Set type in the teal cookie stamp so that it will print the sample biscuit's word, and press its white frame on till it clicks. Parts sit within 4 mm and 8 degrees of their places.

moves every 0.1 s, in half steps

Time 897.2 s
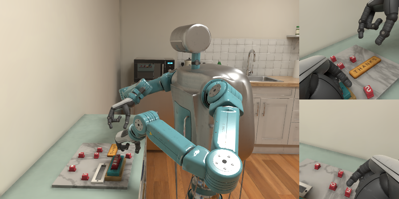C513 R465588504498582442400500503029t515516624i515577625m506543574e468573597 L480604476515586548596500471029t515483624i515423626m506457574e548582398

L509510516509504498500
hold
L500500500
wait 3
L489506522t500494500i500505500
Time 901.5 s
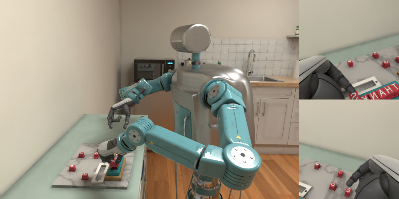C513 R465588504498582443400500503029t515516624i515577625m506543574e468573596 L467601448500585553600500499006t515470624i516442626m507455563e557576393

L500514502
L502516502
L502514502e504498499
L501510504
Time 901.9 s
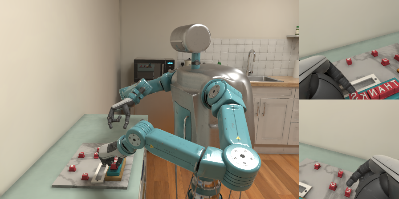C513 R465588504498582443400500503029t515516624i515577625m506543574e468573596 L467604448501585553600500498006t515470624i516442626m507455563e557576393

L499504504
L499502506
L499502506
L502504502
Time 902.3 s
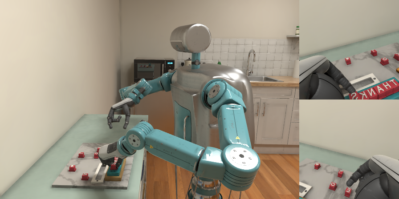C513 R465588504498582443400500503029t515516624i515577625m506543574e468573597 L467605449501585553600500499006t515470624i516442626m507455563e557577394

L502506500
L500508498
L498508500
hold
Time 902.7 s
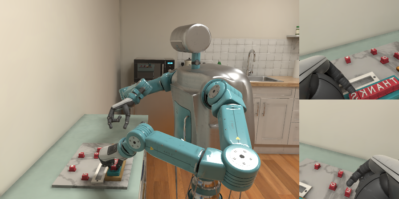C513 R465588504498582443400500503029t515516624i515577625m506543574e468573597 L467607449501585553600500499006t515470624i516442626m507455563e557577394

hold
hold
Lt501494498i501506498
L500498500t500501500i500501500
L500496500i500499500
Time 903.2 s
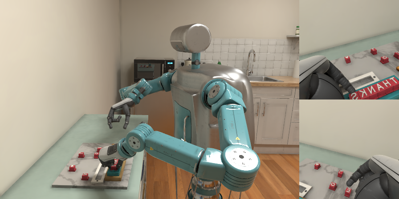C513 R465588504498582443400500503029t515516624i515577625m506543574e468573597 L467607449501585553600500499008t515471624i516441626m507455563e557577394

Lt500501500i500498500
Lt500502500i500498500
Lt500503500i499497500
Lt500506500i499491500m500502503
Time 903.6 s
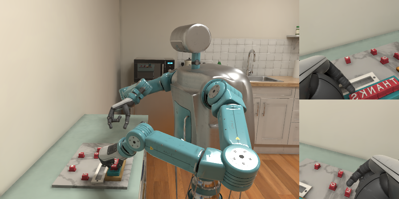C513 R465588504498582443400500503029t515516624i515577625m506543574e468573597 L467606449501585553600500499012t515474625i515438626m507455563e557577394

Lt500503500i499492500m500503505
Lt500501500m500501507
Lt500498500m500500504
R497504485504490499500 L499484494m500500503
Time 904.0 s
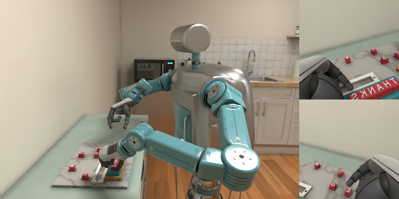C513 R465589504499582443400500502029t515516624i515577625m506543574e468573597 L467606449501585553600500499016t515475625i515431626m507457569e557577394

R491512459512474501500 L498456481502502500500t500499500m500500502
R485518437518460502500 L494444454
R482522431522448503500 L491454420502502498500m500500502
R484520431523442507500 L487464399504500499500m499500502
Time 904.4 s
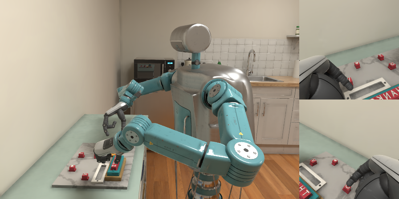C513 R462593492513589457404500472029t515516624i515577625m506543574e466570590 L466596437502584554600500497015t515475625i515431626m507458571e557572392

R486518435523440509500e485468458 L485470390504500501500
R489516438522440513500e486466452 L485474390504502501500m500499502
R488516442521440515500 L487476393504502499500
R490518443519440516500 L488478405
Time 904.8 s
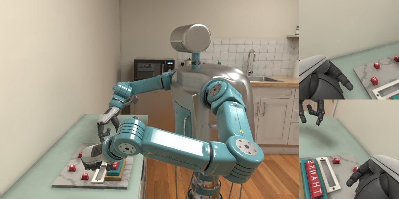C513 R460597480518596479425500434029t515516624i515577625m506543574e463564580 L463590415502582557600500497016t515475625i515431626m507457573e556570391

R490516443517440518500 L490482424
R492516443514440521500 L492488451500500500500
R492518441511440523500 L496496479
R493520439511440523500
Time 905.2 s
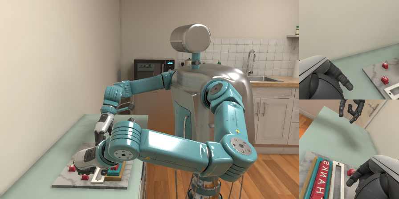C513 R458601468509600496460500408029t515516624i515577625m506543574e463560567 L461588406502582558600500496016t515475625i515431626m507457574e551569391

R492522435509440524500
R492522435505446524500
R491522441502456521500e520486437
R493516457499470514500e514480454
